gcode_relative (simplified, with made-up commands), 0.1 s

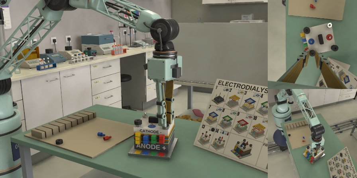R 937 -306 996, 0 0 -100, 49 87 0, 27. Base. Camera 1005 -1465 1397, -15 96 -23, 99 15 -3

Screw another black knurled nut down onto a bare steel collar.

G91 G1 X0.0 Y0.0 Z-4.0 A0.0 B0.0 C-1.3 S19.2
